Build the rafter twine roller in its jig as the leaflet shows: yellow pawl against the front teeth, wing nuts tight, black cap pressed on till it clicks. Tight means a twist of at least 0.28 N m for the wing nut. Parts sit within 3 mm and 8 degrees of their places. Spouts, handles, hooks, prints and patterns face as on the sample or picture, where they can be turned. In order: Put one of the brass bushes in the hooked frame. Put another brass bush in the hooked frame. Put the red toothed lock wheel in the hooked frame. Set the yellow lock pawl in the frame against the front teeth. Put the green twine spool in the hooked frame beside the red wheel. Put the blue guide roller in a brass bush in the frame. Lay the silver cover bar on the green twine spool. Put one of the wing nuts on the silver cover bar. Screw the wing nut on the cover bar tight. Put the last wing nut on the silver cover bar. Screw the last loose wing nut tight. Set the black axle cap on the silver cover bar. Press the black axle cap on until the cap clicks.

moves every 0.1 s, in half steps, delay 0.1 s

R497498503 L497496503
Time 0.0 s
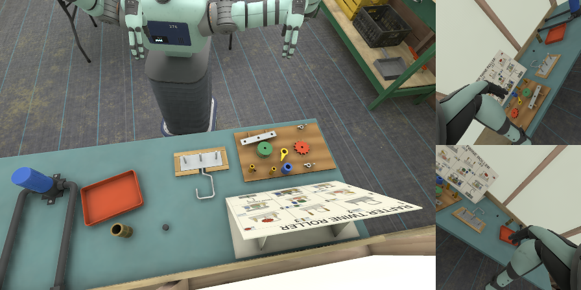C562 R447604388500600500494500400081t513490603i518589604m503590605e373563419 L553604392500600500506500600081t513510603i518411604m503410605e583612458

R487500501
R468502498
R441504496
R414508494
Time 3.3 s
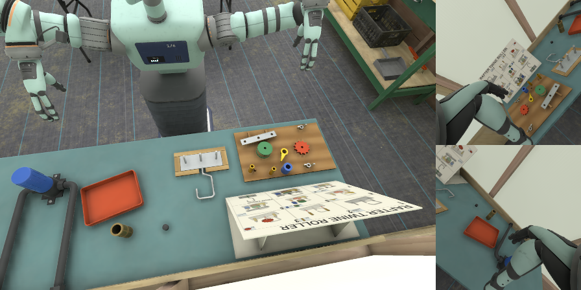C562 R396613337500600501512501401081t513490603i518589604m503590605e328589399 L563604379500600501488499599081t513510603i518411604m503410605e582612451

B524496520
hold
hold
hold
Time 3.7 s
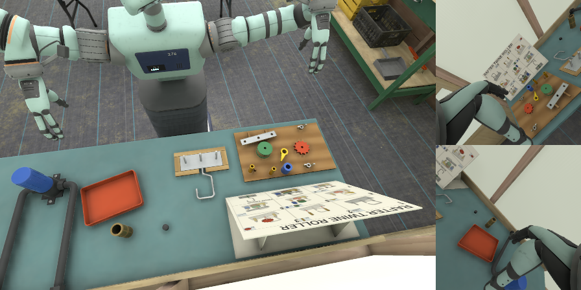C562 R401613327500600500517500401081t513490603i518589604m503590605e332590381 L566603378500600500483500599081t513510603i518411604m503410605e581612449

hold
hold
hold
hold
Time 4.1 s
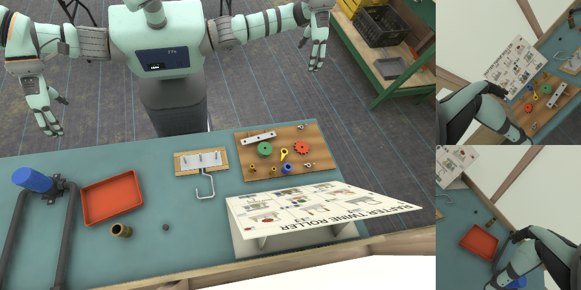C562 R401613327500600500517500401081t513490603i518589604m503590605e332589381 L566604377500600500483500599081t513510603i518411604m503410605e581612449

hold
hold
hold
hold
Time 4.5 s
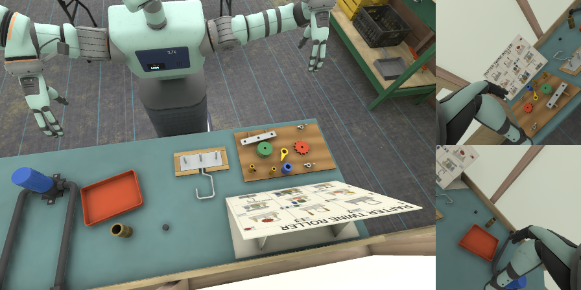C562 R401613328500600500517500401081t513490603i518589604m503590605e332589381 L566603378500600500483500599081t513510603i518411604m503410605e581612449

hold
Li501500500m501500500
Li502500500
Lm502500500
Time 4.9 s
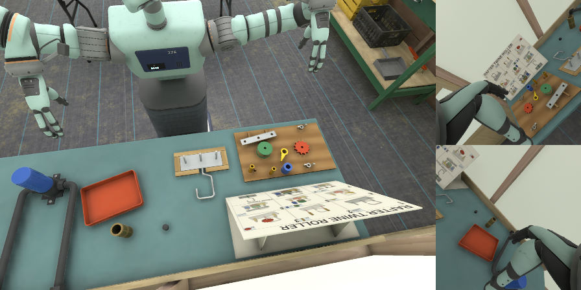C562 R401613327500600500517500401081t513490603i518589604m503590605e332589381 L566603378500600500483500599081t513510603i518411604m504410605e581612449

hold
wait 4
L497498501
L499502497499500502500
L498506493501498503500
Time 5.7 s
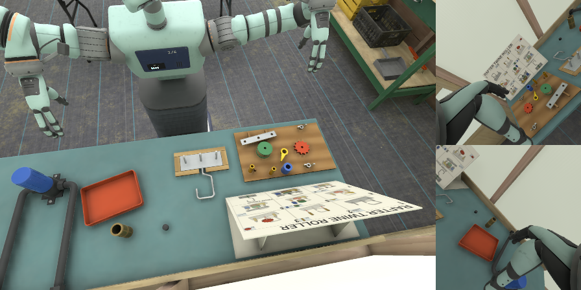C562 R401613327500600500517500401081t513490603i518589604m503590605e332589381 L566604378500600500483500599081t513510603i520411604m506410605e581612449

L498510488500498504500e503508486
L497516481500496506500e505512483
L496520477500496506500e504510484
L494524472501496509500e505514483
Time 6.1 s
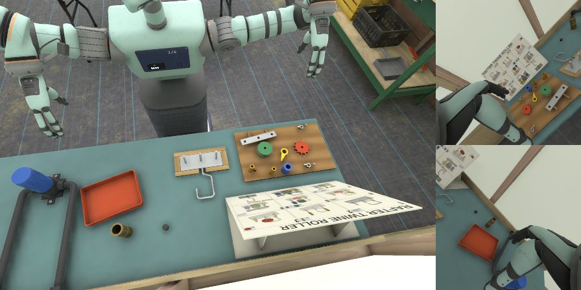C562 R401613327500600500517500401081t513490603i518589604m503590605e332589381 L566607375496600501482499598081t513510603i520411604m506410605e582613447

L492528467501496509500e505514476
L489530461501498509500e505516470
L485532457499498508500e505514472
L480536453499498508500e505518465
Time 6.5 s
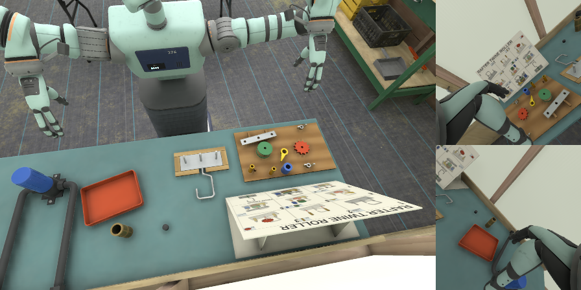C562 R401613327500600500517500401081t513490603i518589604m503590605e332590381 L564614366489599502479496598081t513510603i520411604m506410605e583617441

L474536451501498509500e505516461
L469538449501498509500e503512460
L466538446500500506500e502508458
L462536444500500504500e501504455
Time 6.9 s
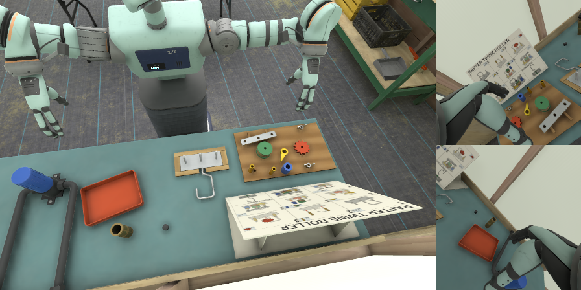C562 R401613327500600500517500401081t513490603i518589604m503590605e332590381 L558623354483598503478493597081t513510603i520411604m506410605e584619432

L457534446e498500450
L453534449499502502500e498500450
L453530451498504499500e493494452
L454528454499504497500e493488452
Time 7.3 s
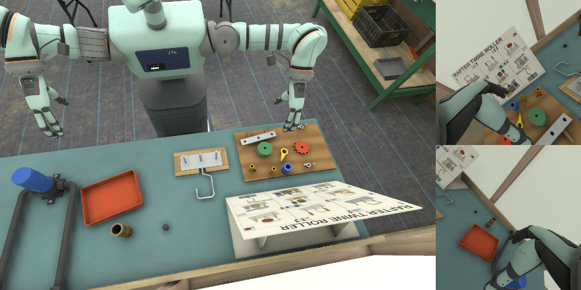C562 R401613327500600500517500401081t513490603i518589604m503590605e332589381 L549632342482598504479492598081t513510603i520411604m506410605e583618422

L454526458499504497500e491482453
L456524463497504497500e491480458
L459522469496504494500e491478462
Re501500498 L464520473497502492500e488476465
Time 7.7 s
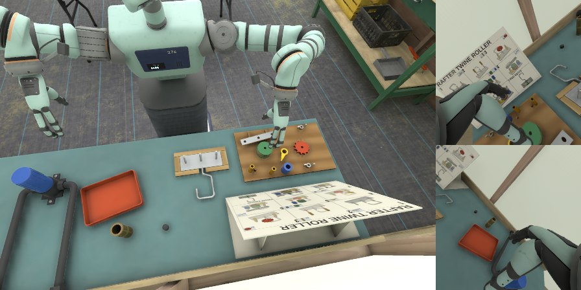C562 R401613327500600500517500401081t513490603i518589604m503590605e332589381 L540637333484599504482493598081t513510603i520411604m506410605e581614415

Re500498500 L470516477497502492500e488470471
L477516482497502492500e487472478
L482512486497502490500e488474480
L487510489497502490500e488474482
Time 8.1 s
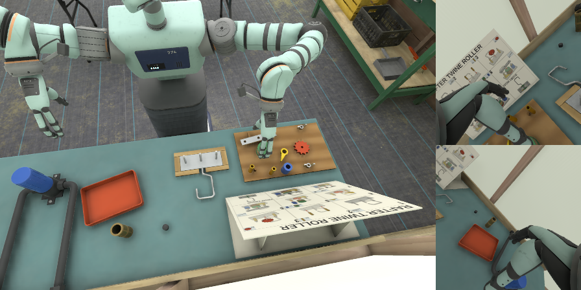C562 R401613327500600500517500401081t513490603i518589604m503590605e332589381 L534642328491600503483496598081t513510603i520411604m506410605e579608409

L492508493498502493500e488474487
L496506494498500495500e490476492
L497504497498500495500e490478492
L498502499498500495500e492484493
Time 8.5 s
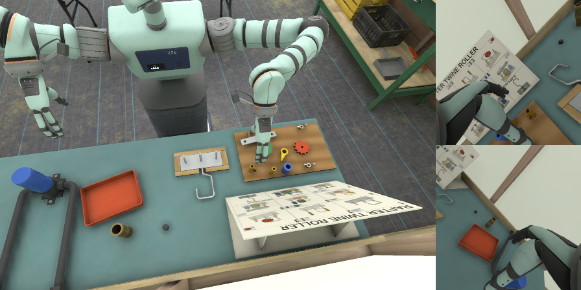C562 R401613327500600500517500401081t513490603i518589604m503590605e332589381 L532645325497600501484498599081t513510603i520411604m506410605e576601407

L498500499498500495500e496492494
Le496494494
L500498500
hold
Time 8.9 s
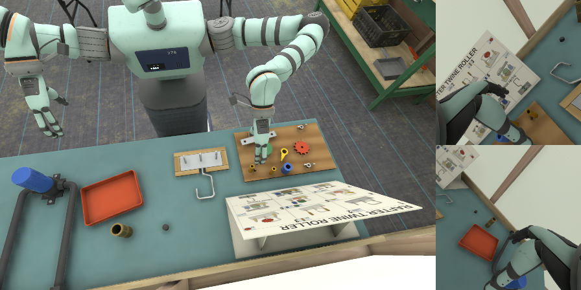C562 R401613327500600500517500401081t513490603i518589604m503590605e332589381 L532645324500600500484500599081t513510603i520411604m506410605e575600406

hold
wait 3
L500494504
hold
hold
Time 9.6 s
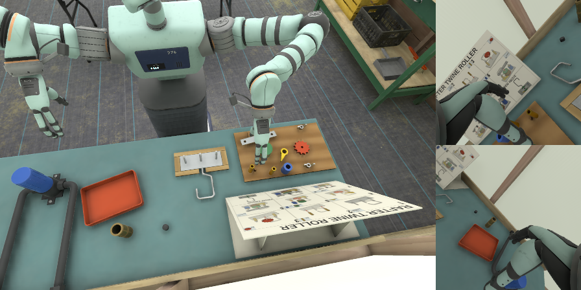C562 R401613327500600500517500401081t513490603i518589604m503590605e332589381 L532645324500600500484500599081t513510603i520411604m506410605e575599406

hold
L499510497t500497501i500507501m500504500
L501524492t500491501i500512501m500509500
L502542484t500489501i500514500m500512500
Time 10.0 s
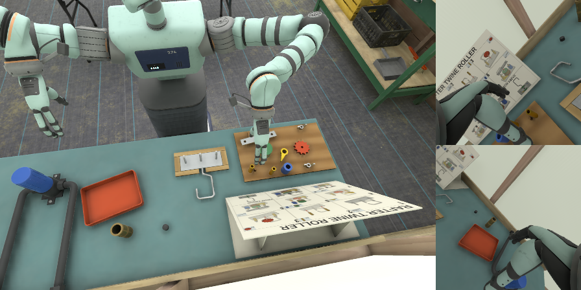C562 R401613327500600500517500401081t513490603i518589604m503590605e332589381 L532647324500600500484500599081t513509604i520416605m506413605e575600406

L503556477t500488500i500511500m500512500
L504558480t500489500i500512500m500512500
L503550486t500489500i500512500m500512500
L500532494t500488500i500511500m500512500
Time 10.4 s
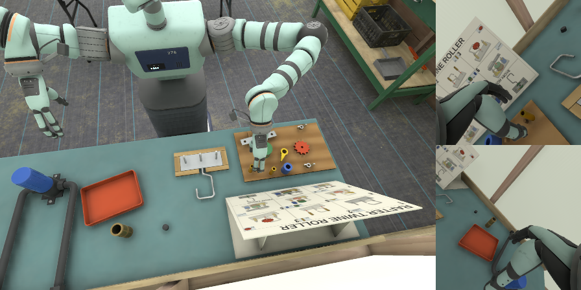C562 R401613327500600500517500401081t513490603i518589604m503590605e332589381 L533659319500600501484499599051t513494605i520432605m506428605e575604402

L500516500t500489500i500505500m500510500
L499506502t500495500i500503500m500505500
Lt500497500m500503500
Lt500498499i500502499m500502499
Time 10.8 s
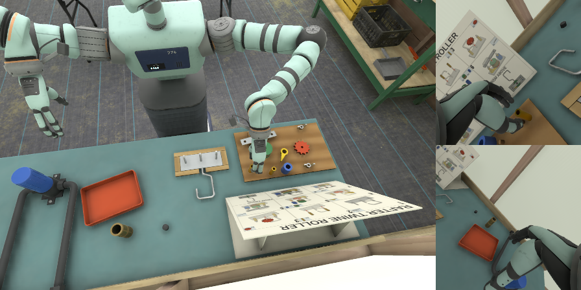C562 R401613327500600500517500401081t513490603i518589604m503590605e332589381 L533663319500600500484500599032t513483605i520440605m505439605e575606400

Lt501485496i499508498m500508497
L499498502t500497500i500501500m500502500
L499508502t501488497i500505499m500505499
L497518501t499506501i501496501m500496501
